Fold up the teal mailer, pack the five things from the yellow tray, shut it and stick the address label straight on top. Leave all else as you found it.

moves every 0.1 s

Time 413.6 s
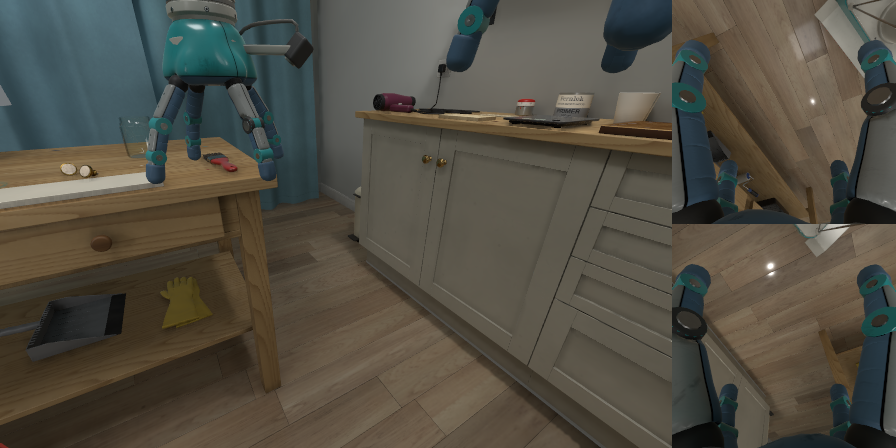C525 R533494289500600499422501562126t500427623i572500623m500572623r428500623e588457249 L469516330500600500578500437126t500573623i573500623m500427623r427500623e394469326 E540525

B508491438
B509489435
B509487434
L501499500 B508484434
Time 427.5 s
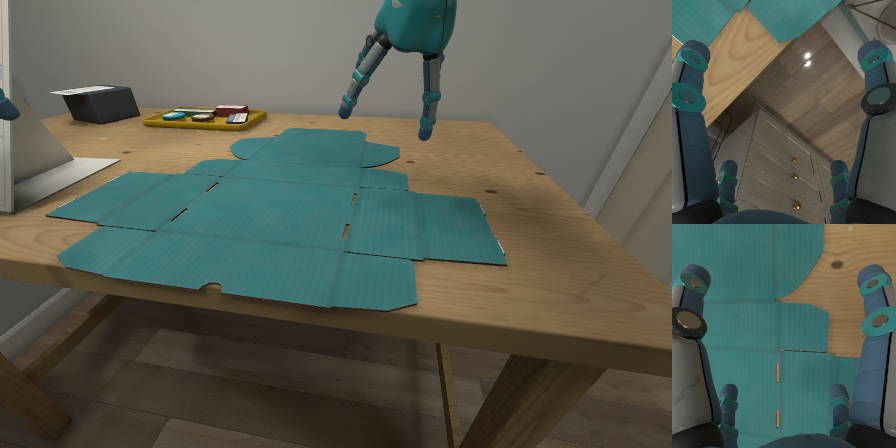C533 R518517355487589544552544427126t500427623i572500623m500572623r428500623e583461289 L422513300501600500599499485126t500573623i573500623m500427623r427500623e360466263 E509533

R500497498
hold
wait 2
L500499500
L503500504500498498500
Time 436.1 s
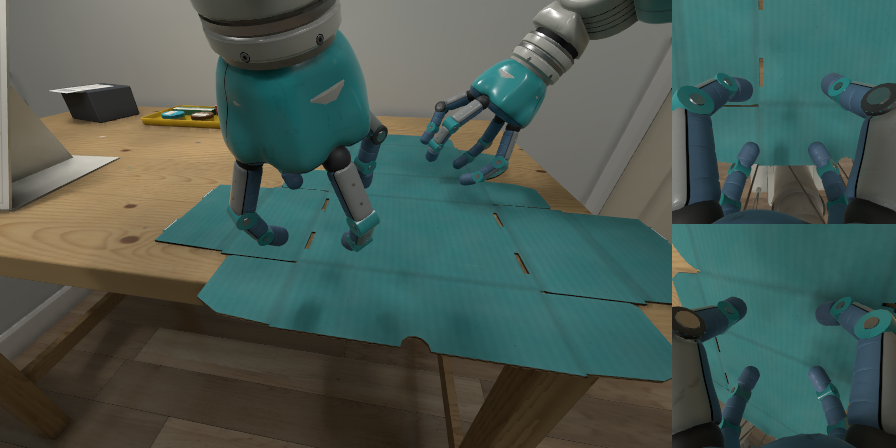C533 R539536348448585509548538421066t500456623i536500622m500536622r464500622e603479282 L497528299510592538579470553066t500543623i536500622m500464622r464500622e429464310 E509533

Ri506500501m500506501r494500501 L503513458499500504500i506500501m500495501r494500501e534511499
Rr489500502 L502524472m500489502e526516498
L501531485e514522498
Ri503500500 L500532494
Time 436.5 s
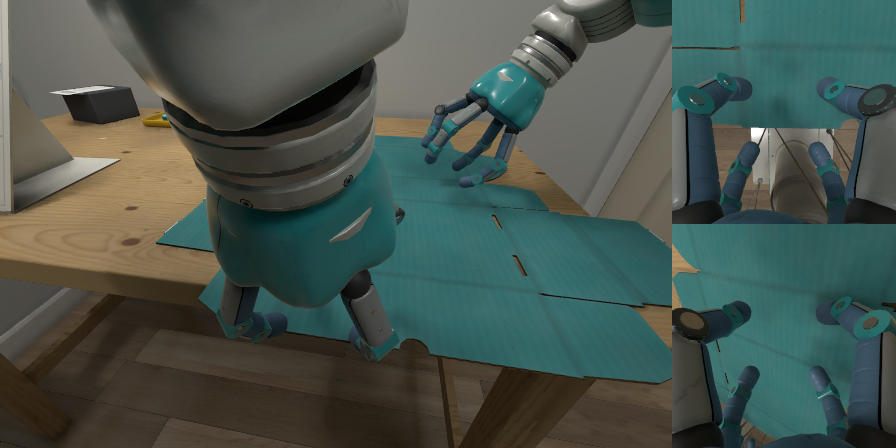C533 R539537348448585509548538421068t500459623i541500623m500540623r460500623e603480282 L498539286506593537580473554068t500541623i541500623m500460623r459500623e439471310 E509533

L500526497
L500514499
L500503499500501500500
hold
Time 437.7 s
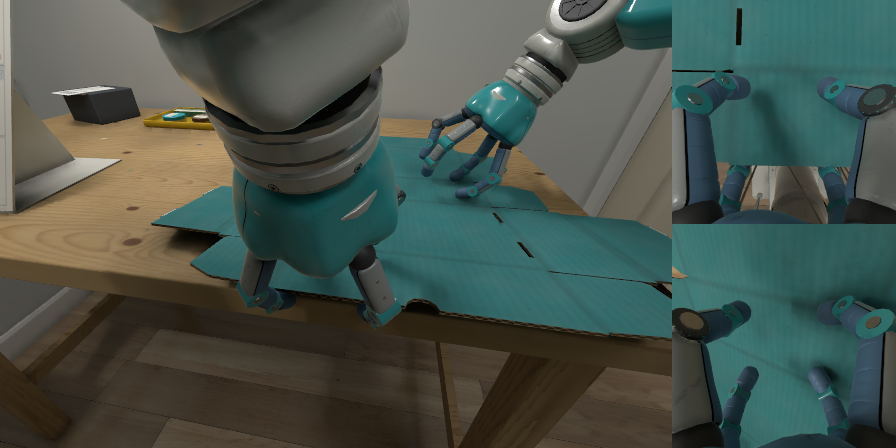C533 R539541349448585509548538421067t500459623i540500622m500539622r459500623e602483282 L499534294506591541580471552070t500541623i542500623m500458623r457500623e437468310 E509533

Rm500504502 L504449521485500502500
Ri502500502 L505451525485500502500
Ri503500502m500505502 L506453530485500502500r502500500
Rm500506503 L507457535485500502500
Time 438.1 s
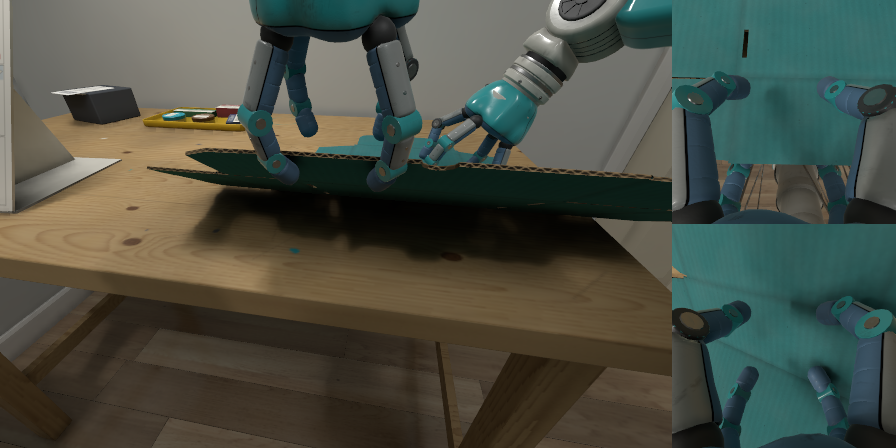C533 R539541349449585510548538421067t500459623i540500623m500539622r459500623e602482282 L501514303503598521581485557070t500541623i542500623m500458623r458500623e429456310 E509533

R499509498 L506465534487500502500
Ri504500501m500507502 L502487512495500501500
Ri504500501m500508502 L498510488504500499500e498500500
L495525475510500498500e498505501
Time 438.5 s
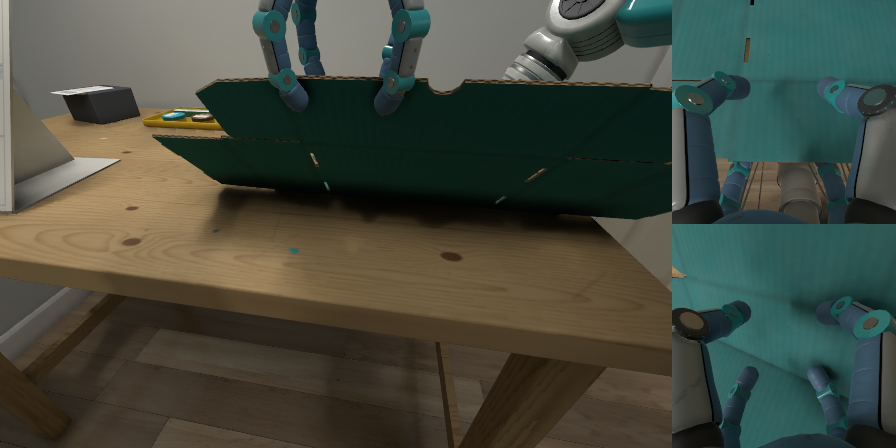C533 R539541349449585509548538421066t500459623i540500623m500539623r459500623e601482282 L502508308502599513581491558069t500541623i542500623m500458623r458500623e429453309 E509533

Ri505500501m500509502 L495530474512500498500e504507501
Rm500510502 L497529477510500498500
R500507498 L498524482508500498500
R504498496500500502500i506500501m500511502 L498523486507499499500
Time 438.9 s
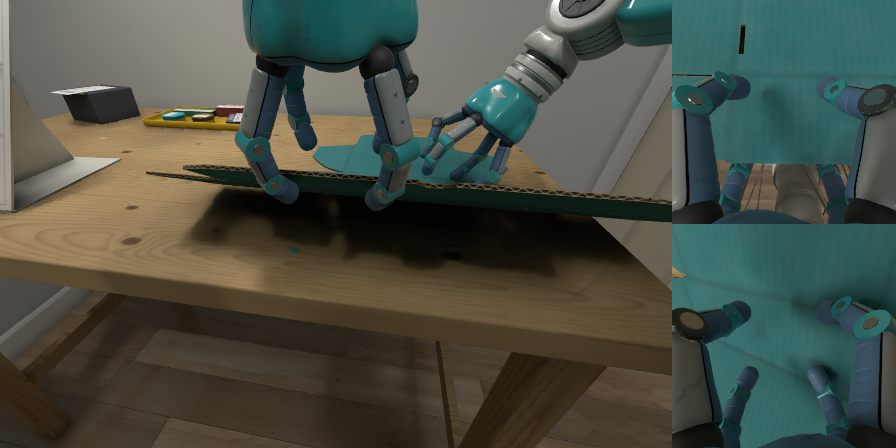C533 R539541349449585509548537421066t500459623i540500623m500539623r459500623e602482282 L500519299505596528581480555069t500541623i542500623m500458623r459500623e431457310 E509533

R509485493500500504500m500512502 L498525488508500499500r501500500
R515469490501500505500m500511501 L498528488508500499500
R520458491503501507500i499500499m500500499 L498530487509500498500
R530463498507503510500i497500499m500494499 L498531489509500498500r499500500
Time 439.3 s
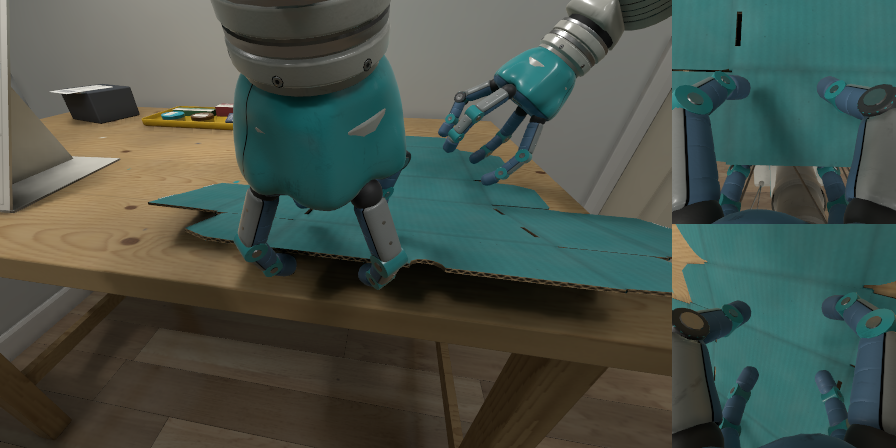C533 R545530346443581511545542421077t500459623i545500624m500549625r459500623e611478277 L499532294507592539580472553069t500541623i542500623m500458623r459500623e437464310 E509533

R540475506512505514500i497500499m500493499 L499532491509500499500r499500500
R545487512515507517500i498500500m500495499 L499530493508500499500
R547493516517508518500 L499526494505500499500
R547497519517508518500 L498517491499500500500
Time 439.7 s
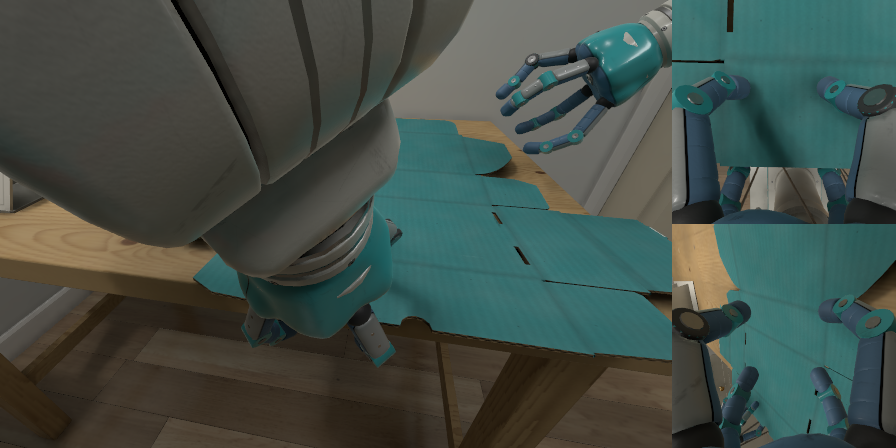C533 R562523351428562532525566429070t500459623i542500623m500542623r459500623e624484266 L499545291508587549580465549069t500541623i542500623m500458623r458500623e442475309 E509533

R544503520516508517500 L497508488493500501500
R533518521511506512500 L497500487490500502500
R520530522507503506500 L498496489491500502500
R508531519503501503500 L499496493
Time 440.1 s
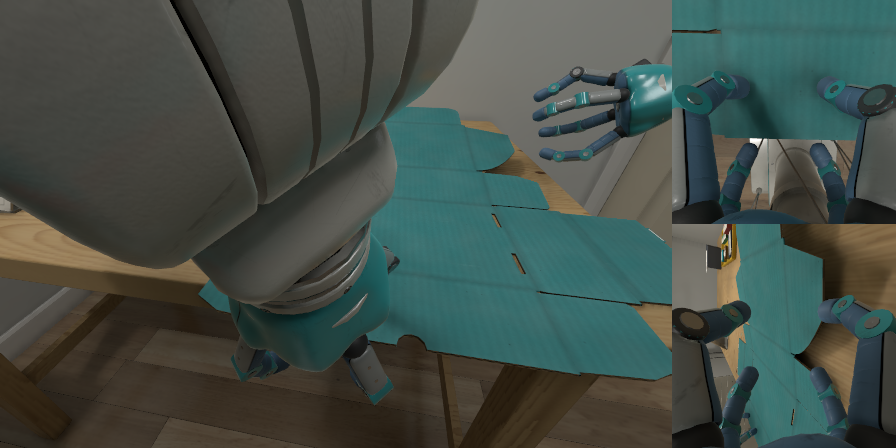C533 R577529361422542547506580440070t500459623i542500623m500542623r459500623e620497264 L498546286506592539580472553069t500541623i542500623m500458623r458500623e441477309 E509533

R503525512 L499498497498500500500
R501513506
hold
hold
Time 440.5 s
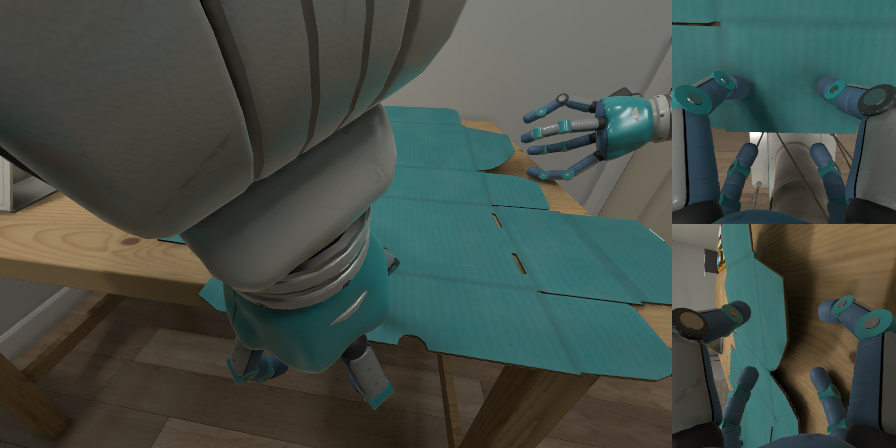C533 R578536365422540547505580440070t500459623i542500623m500542623r459500623e613500269 L498546285506593537580473554069t500541623i542500623m500458623r458500623e441476309 E509533

hold
L500496502493500502500t500491500i492500500m500508500r508500500e493491502
L500492504484500503500t500488500i488500500m500512500r512500500e482489503
L501488508479499500500t500488500i488500500m500512500r512500500e471491503
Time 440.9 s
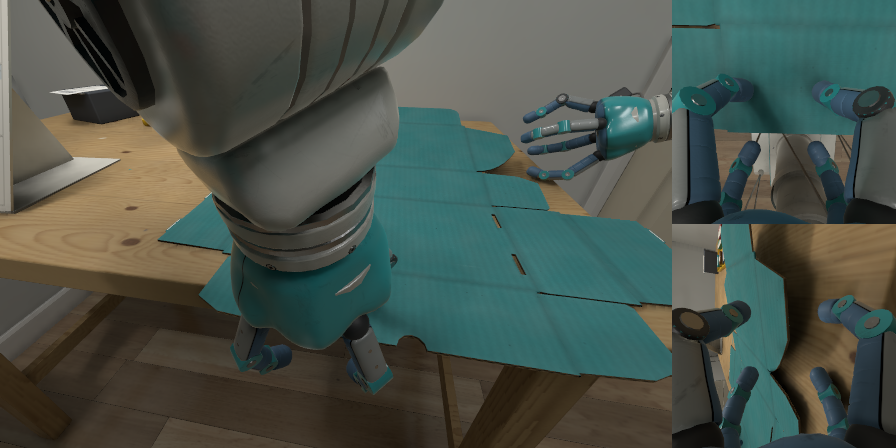C533 R578536365422540547505580440070t500459623i542500623m500542623r459500623e613500269 L498545286504596527581481556057t500534623i537500623m500464623r464500623e437474310 E509533

L502488511478497495500t500494500i488500500m500512500r512500500
L502490516486492486500t500494500i495500500m500506500r505500500
L502495520497488478500i495500500m500505500r505500500
L502497521502486474500t500496498i495500498m500505498r505500498
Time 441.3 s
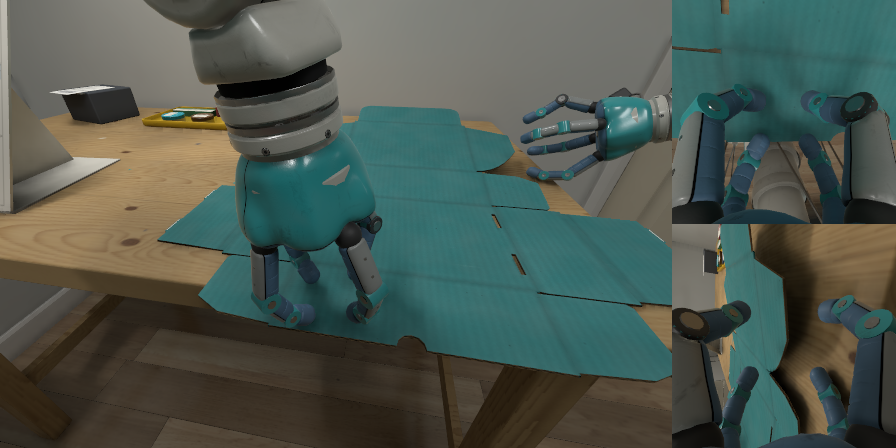C533 R578537365422541547505580440070t500459623i542500623m500542623r459500623e613500269 L499542292521597509571479567038t500526623i527500623m500474623r473500623e420476309 E509533

L502497521503485473500t500491497i487500496m500513496r513500496
L502497521503485473500t500499500i499500500m500501500r501500500
L502498520503485473500t500502501
L503498520503485473500
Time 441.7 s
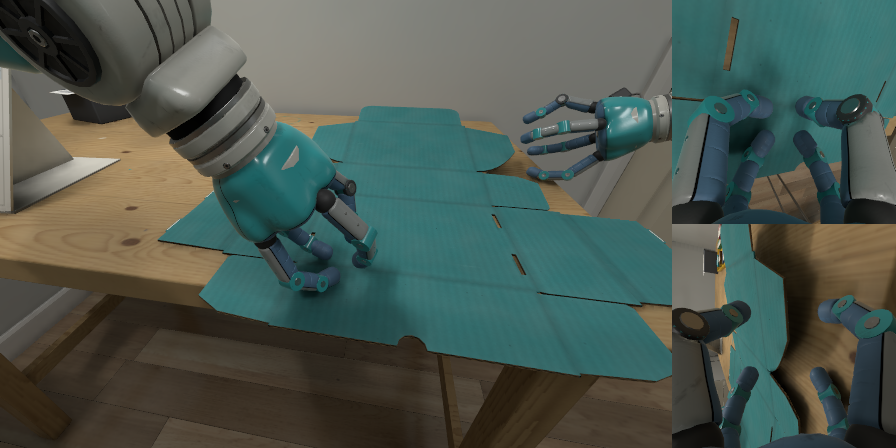C533 R578536365422541547505580440070t500459623i542500623m500542623r459500623e613500269 L501540302554581521540453579030t500522622i522500622m500479622r478500622e401487302 E509533

L503499520502486474500m500497501
L503501516502488478500
L502505512502491483500
L501509506501495490500e493532478
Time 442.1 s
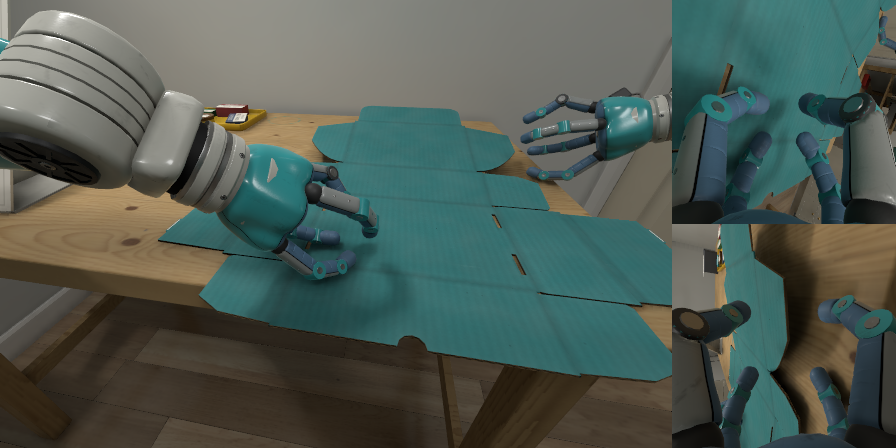C533 R578536365422541547505580440070t500459623i542500623m500542623r459500623e613500269 L503540309573560534509443581034t500524623i524500623m500477623r476500623e392503291 E509533

L499514502e497527482
L499515501i502500501
Lm500496501
Li505500502m500494501
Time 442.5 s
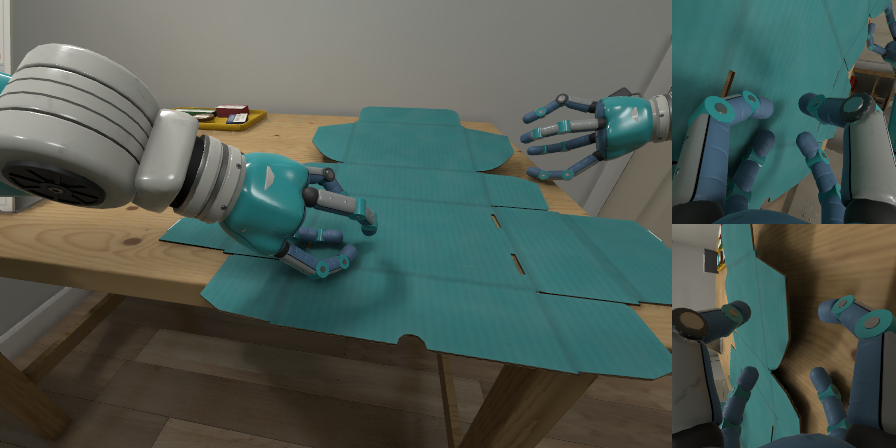C533 R578536365422540547505580440070t500459623i542500623m500542623r459500623e613500269 L503541310575556536506441581030t500524623i520500621m500481622r476500623e391508287 E509533

Li506500502m500493502
R499500501 Li507500503m500491502
R495501503497502502500 Li508500503m500490503
R489502505494504503500 Li509500503m500489503
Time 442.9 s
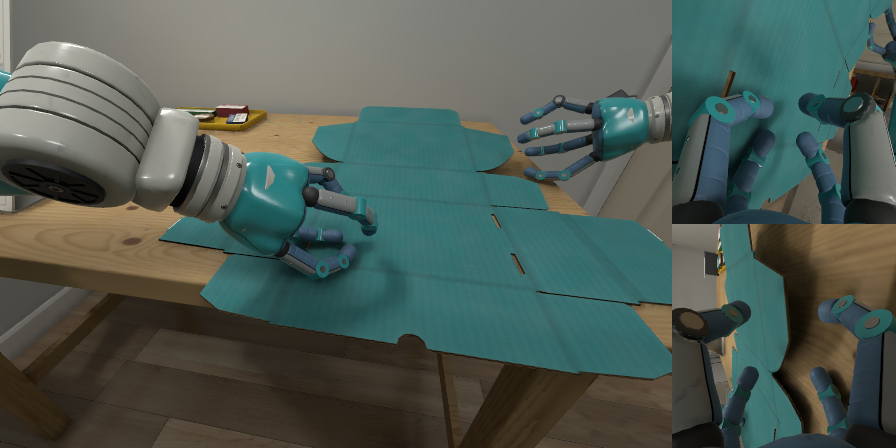C533 R576537365422540548503578438070t500459623i542500623m500542623r459500623e613500269 L503541310574557536506442581030t500524623i520500622m500481622r476500623e391508287 E509533

R480501506495503502500 Li510500503
R472500506498502501500 Lm500488503
R468499507 Li511500503m500487503
R469498506501499499500 Li512500503m500486504
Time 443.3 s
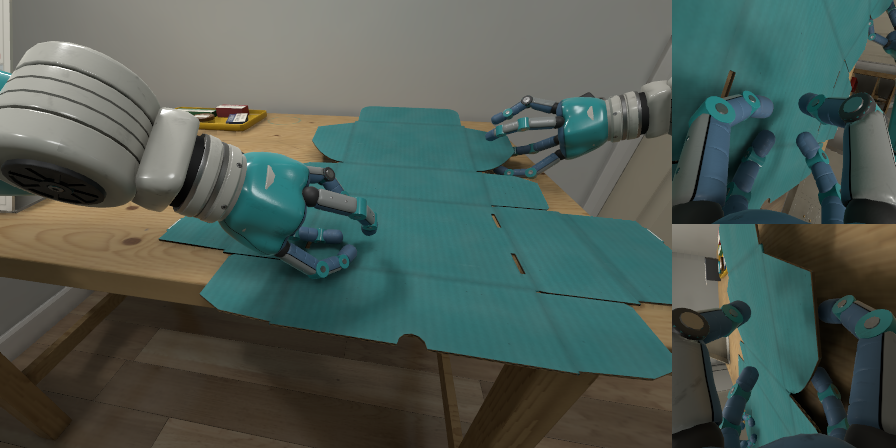C533 R564537368423541549500577436070t500459623i542500623m500542623r459500623e610501271 L503541310574557536506441581030t500524623i520500622m500480622r476500623e391508287 E509533

R475488501507495495500 Li513500503m500485504
R483478495513490491500 Lm500484504
R492472489517486489500 Li514500503
R495472485519484488500 Li515500503m500483503
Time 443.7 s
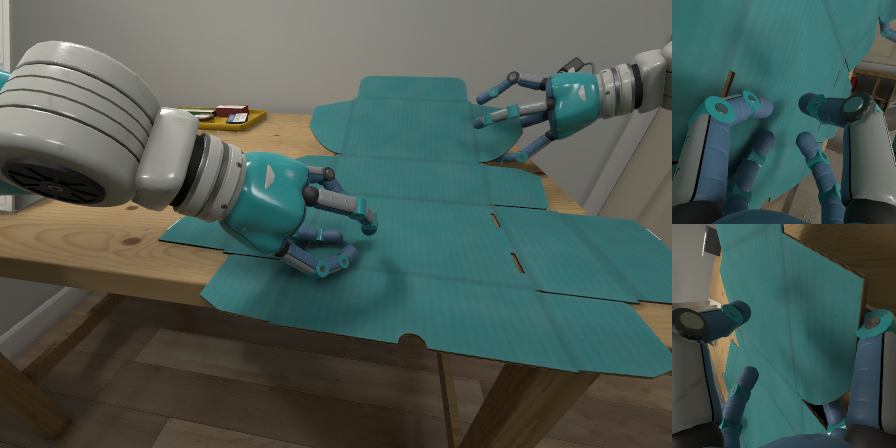C533 R558528364421542544520586454070t500459623i542500623m500542623r459500623e612499271 L503541310574557536506442581031t500524623i521500622m500480623r476500623e391508287 E509533

R496474482519483488500 Lm500482503
R496476481518481489500 Li516500503
R497479479518481489500 Lm500481503
R497481477518481490500i499500500 Li517500503m500480503
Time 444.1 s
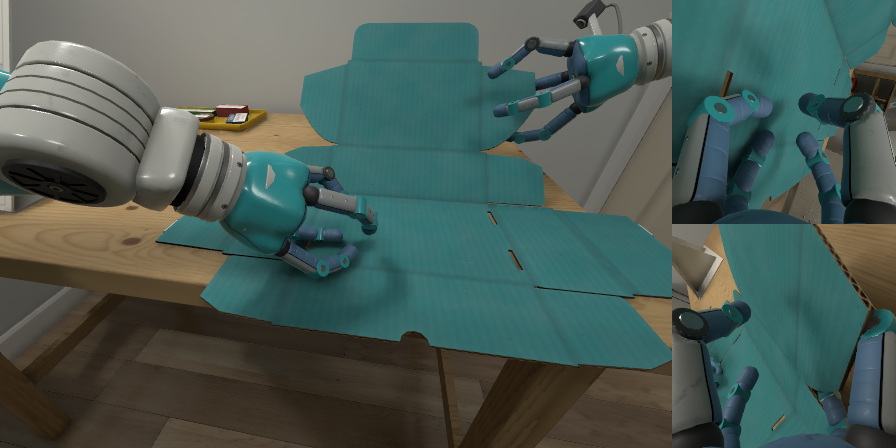C533 R557519355417544535542590487070t500459623i542500623m500542623r459500623e618495267 L503541311574557536505441581031t500524623i521500622m500480623r476500623e392508287 E509533

R497484475518481490500 Li517500504m500479503
R497485475518481491500 Li518500504
R498487474519481491500e511494491 Lm500478503
R498490472519481492500m500498500e512495489 Li519500503m500477503
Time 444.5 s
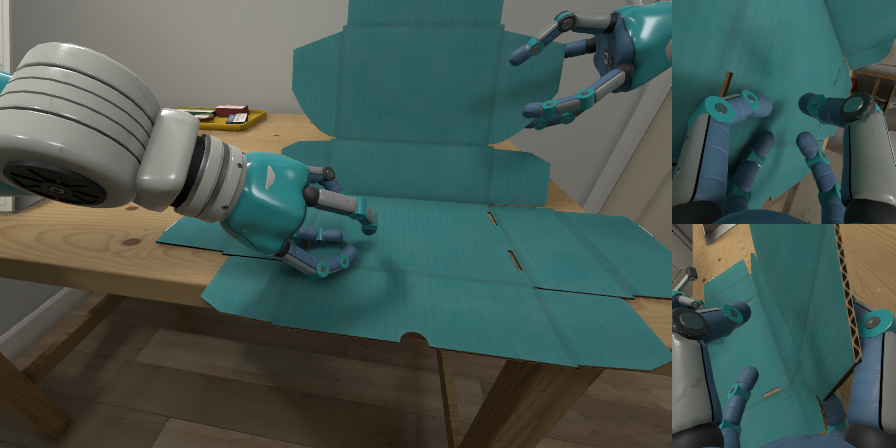C533 R556513344415547524552582525070t500459623i542500623m500543623r459500623e623494263 L503541311574557536506441581032t500524623i521500623m500479623r476500623e391508287 E509533

R498493471519481492500 L499514499499500501500m500477503
R498495470519481493500 Li520500503m500476503
R497498466521483493500 Li520500504
R496502461522484494500i498500500 Li521500504m500475503
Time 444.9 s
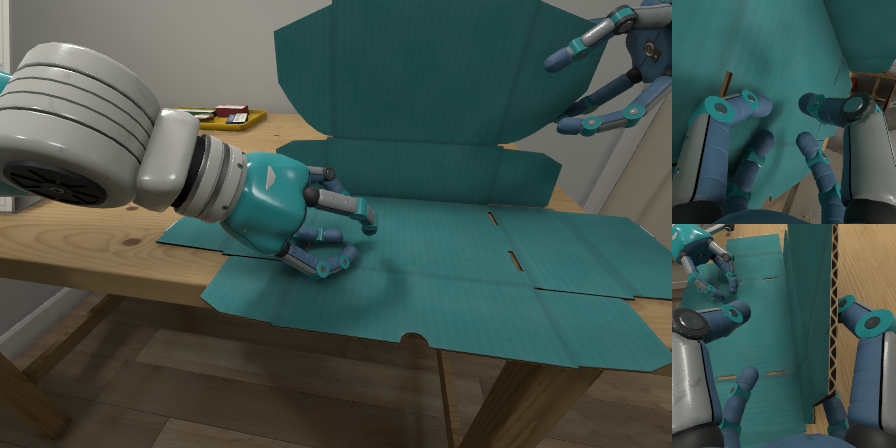C533 R555512329415550516548563561070t500459623i542500623m500543623r459500623e629494257 L503541310574557536506441581032t500524623i521500623m500479623r476500623e392508287 E509533

R496508458523485494500m500498500 Lm500474503
R496513457523486495500 Li522500503
R495520457523486495500m500497499 Lm500473502
R495524460522487495500 Li523500503
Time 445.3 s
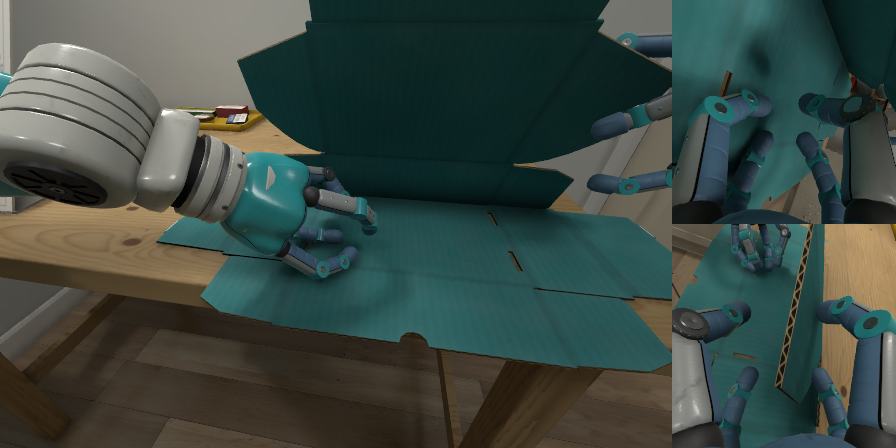C533 R553519311415550516536534587071t500459623i541500623m500543623r459500623e635498243 L503541311574556536506441581032t500524623i522500623m500479623r476500623e391508287 E509533

R496523468518489496500i501500500 Lm500472502
R498519477513491498500m500496500 Li523500503m500472503
R499511489507495499500 Li523500503
Li524500503m500472503
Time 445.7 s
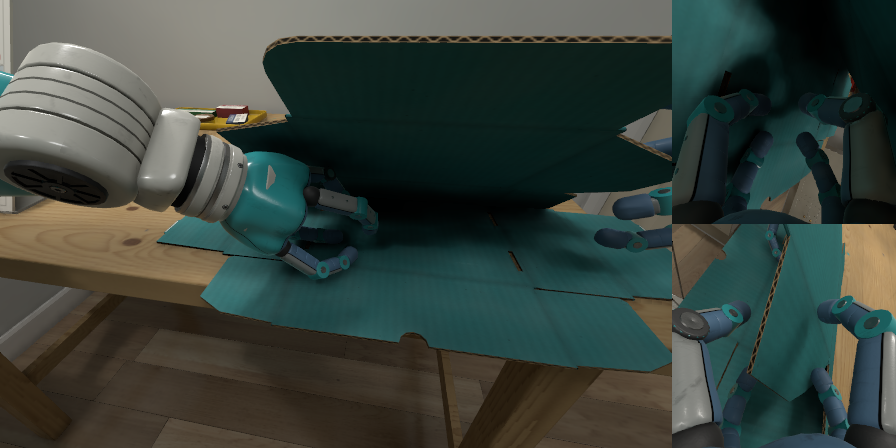C533 R553525302415550516527517595070t500459623i541500623m500543623r459500623e637503234 L503541311574556536506441581033t500524623i522500623m500478623r476500623e392508287 E509533

R499500500m500496500 Lm500471503
Rm500496500
Li525500503
Rm500495500 Lm500470503
hold
Li525500503
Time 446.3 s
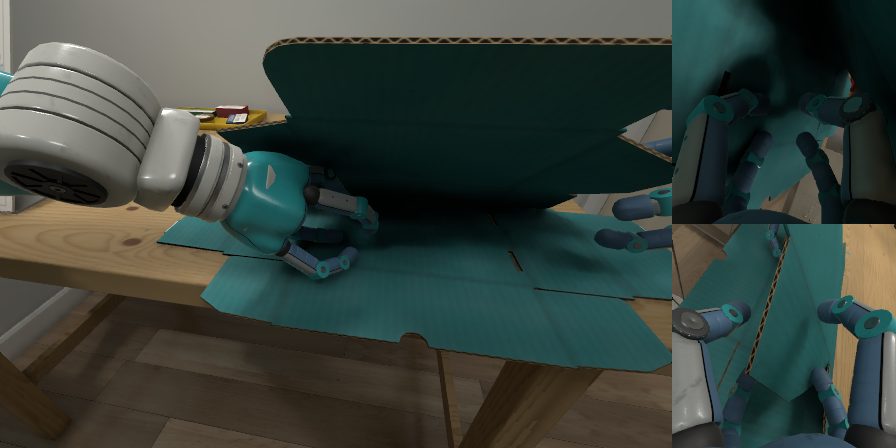C533 R553525302415550515527517595070t500459623i542500623m500542623r459500623e637503234 L504540311575556536506441581033t500524623i523500623m500478623r476500623e391508287 E509533

Lm500470503
Rm500495500 Li526500503m500469503
hold
L499515499
hold
Li526500503m500469503
Lm500468503
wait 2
Li526500503
Rm500495499 Li527500503m500468502
Lm500467502
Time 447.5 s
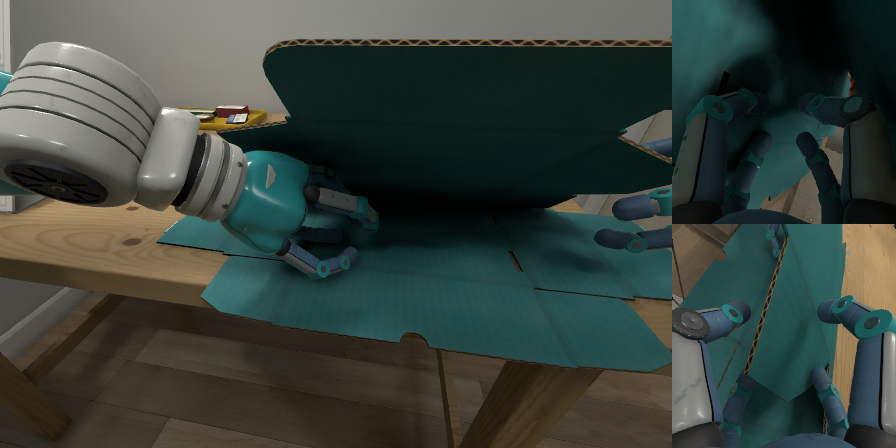C533 R553525302415550515527517595070t500459623i542500623m500542623r459500623e637503234 L504540311575556536506441580034t500524623i524500623m500477623r476500623e392508287 E509533

R501494507496502501500
R502486517490505502500
R503478528484509503500
R503474536480512504500m500499500
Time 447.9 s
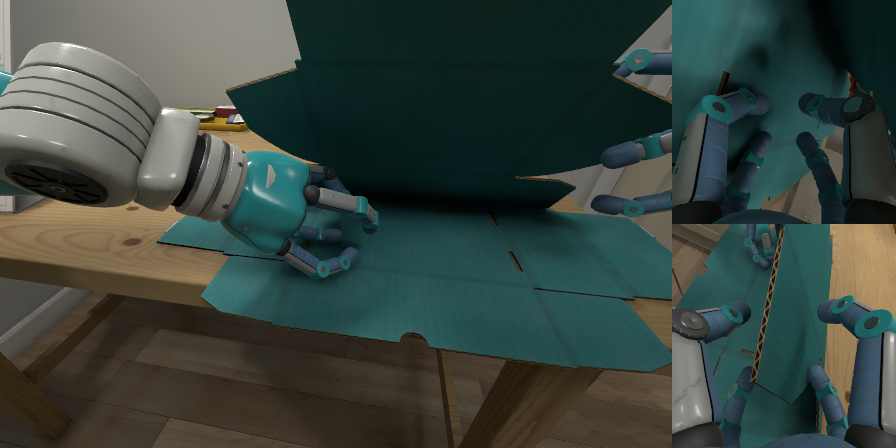C533 R553519311415550515535534587065t500459623i542500623m500538622r459500623e636500240 L504540311575556536506441580034t500524623i524500623m500477623r476500623e392508287 E509533

R504476541478513505500m500500501 Lm500467502
R505481544477513505500m500501501
R505488543477514505500m500502501
R504493541477514505500m500503500 Lm500466502
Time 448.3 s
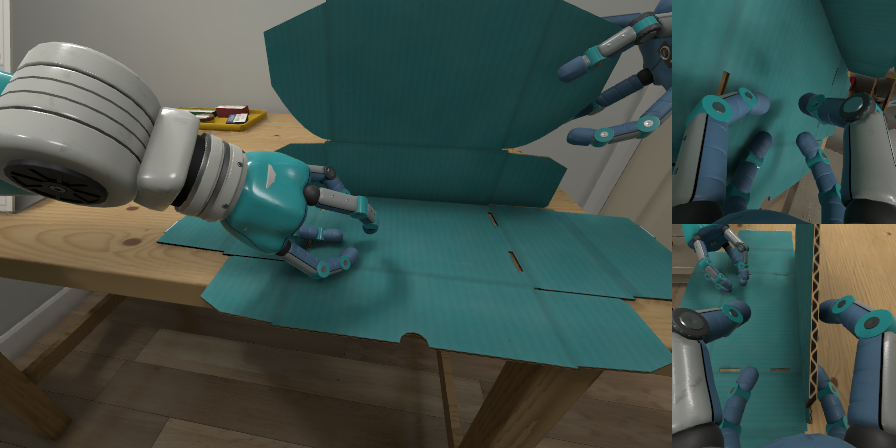C533 R555512329414550515547563562067t500459623i542500623m500539623r459500623e630495254 L504540311575556536506441580034t500524623i524500623m500477623r476500623e392508287 E509533

R503498537478515506500
R502501533480517506500m500502500
R507505530480516505500
R515506529479514503500m500501500
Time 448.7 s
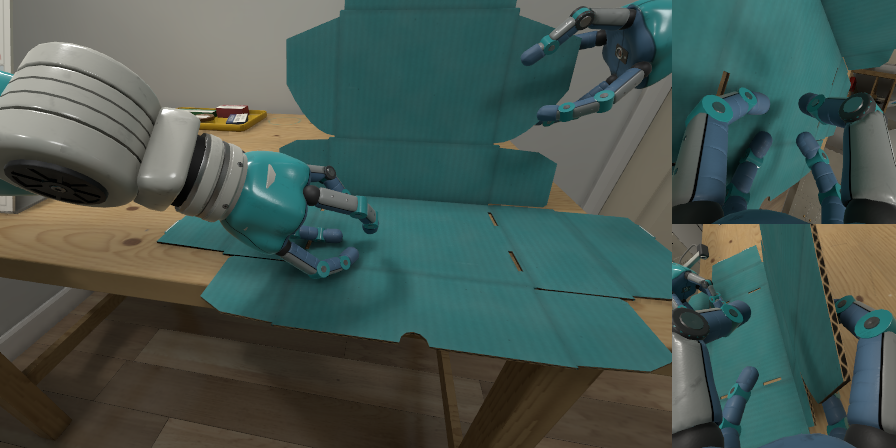C533 R557513343415549519552581527069t500459623i542500623m500541623r459500623e624493263 L504540311575556536506441580034t500524623i524500623m500477623r476500623e392508287 E509533

R527507523481509499500
R539506514485504497500
R539504505491501496500 Lm500465502
R532502499496501497500 Li527500502
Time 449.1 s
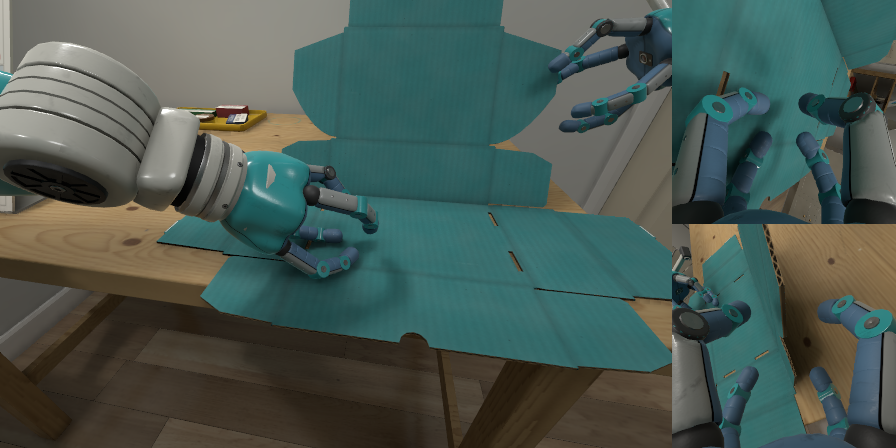C533 R572516348418555514557582509069t500459623i542500623m500542623r459500623e620488268 L504540311575556536506441580034t500524623i524500623m500477623r476500623e392508287 E509533

R520500498
hold
Li527500503
hold
hold
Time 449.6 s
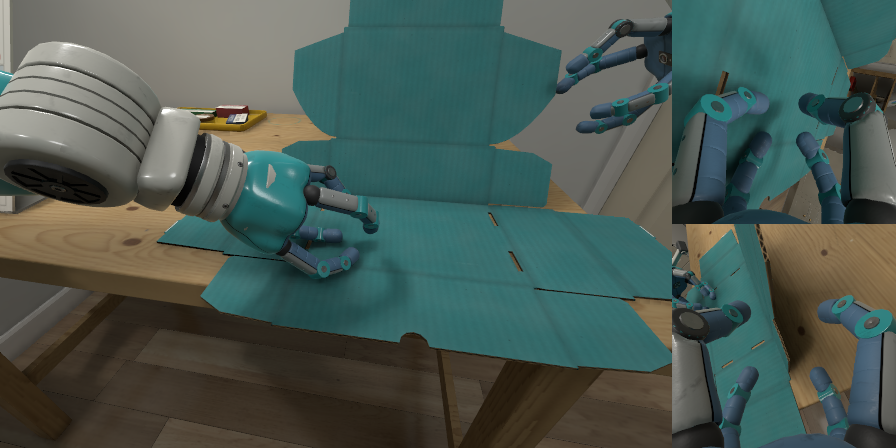C533 R576516347418556515557582508069t500459623i542500623m500542623r459500623e621487268 L504540311575556536506441580034t500524623i524500623m500476623r476500623e392508287 E509533

hold
R500500501
R501501502 Lm500465502
Li526500503
hold
R500500501
hold
R499500498501499499500t500505500i495500500m500495500r505500500 L498513499t500506500i532500501m500459499r494500500
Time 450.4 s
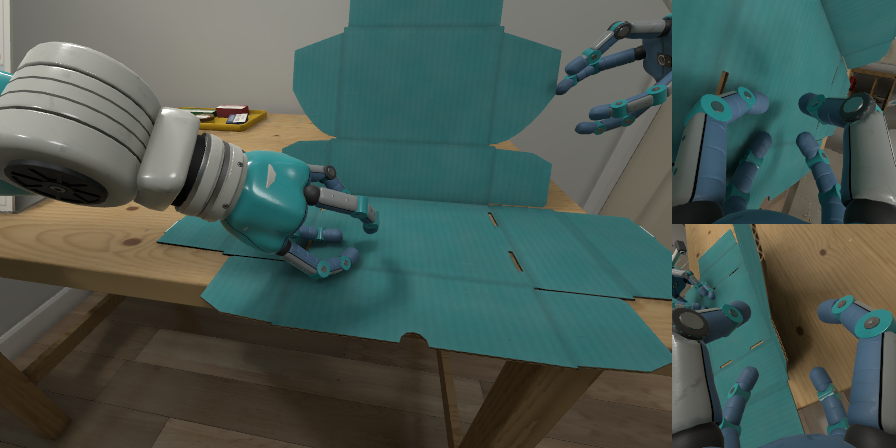C533 R576516348418556515557582508069t500459623i542500623m500542623r459500623e621487268 L504540311575556536506441580035t500524623i525500623m500476623r476500623e392508287 E509533

R496502487506495496500t500512500i488500500m500488500r512500500 L498502500t500508500i536500500m500455497r491500500
R492503475512490494500t500512500i488500500m500488500r512500500 L498491499499500503500i537500499m500454496
R489504463517485491500t500512500i488500500m500488500r513500500 L498484493501503510500t500504500
R486505456521482489500t500506500i493500500m500493500r506500500e525500468 L497482485503507517500i518500497e513467525
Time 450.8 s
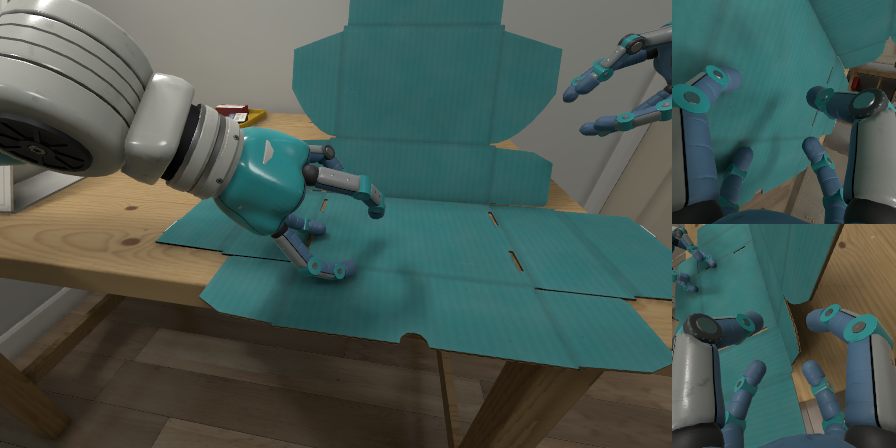C533 R573518338422561513562574528045t500471623i530500623m500530623r471500624e628489260 L503536310572560535510441580073t500532623i555500624m500446623r468500623e392504290 E509533

R480508455521482488500t500509497i486500495m500486495r514500495e521498471 L497487480505510523500i492500500m500487497e522463529
R473512462518483488500t500503500i496500500m500496500r505500500 L497493478506510526500i477500500m500515502e530468527
R462516479511488489500t500505498i492500497m500492497r509500497 L496497477506510527500i476500500m500530503e537473524
R454519496504494490500t500514494i481500491m500481491r519500491 L496498478506510527500i483500499m500530502e541475522
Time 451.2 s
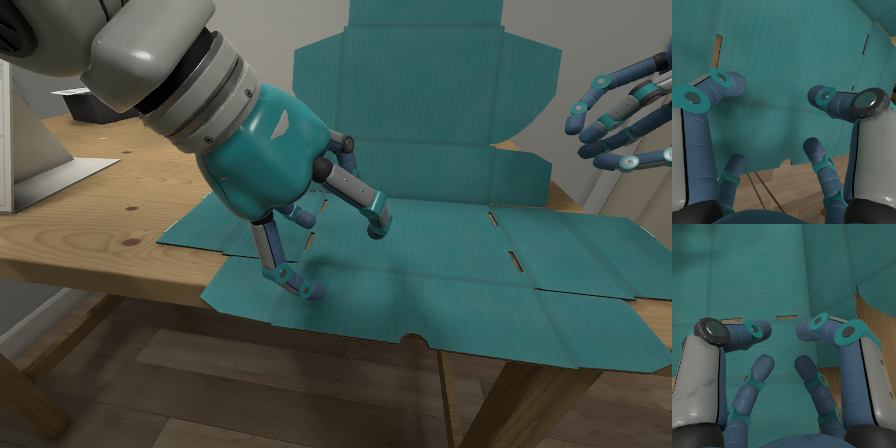C533 R562524323430570512562551559030t500478622i521500622m500521622r480500622e633489253 L501533301551580532542445572073t500533623i541500623m500446623r467500623e404490302 E509533

R450521505500498490500t500502500i497500499m500497499r503500499 L497499478506510527500i491500500m500521500e545477520
R451521509499500491500t500507498i489500496m500489496r511500496 L497499477506510527500e550478516
R452522510498500491500t500492504i511500506m500511506r488500506 L497499477506510526500
R457524508498500492500 L497502478506509524500
